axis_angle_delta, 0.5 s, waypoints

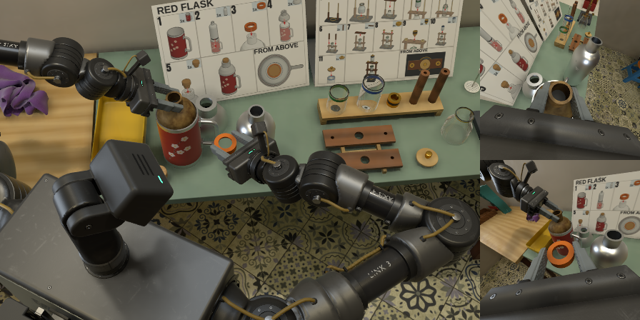R 451 7 280, 37 82 -43, 91 -41 0, 49. L 534 189 234, 51 -60 -61, -75 -66 1, 39. Base. Camera -149 -326 1320, 47 23 -85, 44 -90 0

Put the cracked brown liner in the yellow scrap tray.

right position: 0.0 0.0 0.0; gripper: 3.9
left position: 0.0 1.8 19.4; rotation: 0.06 0.02 1.00 2.6; gripper: 2.9
base: 0.0 0.0 0.0
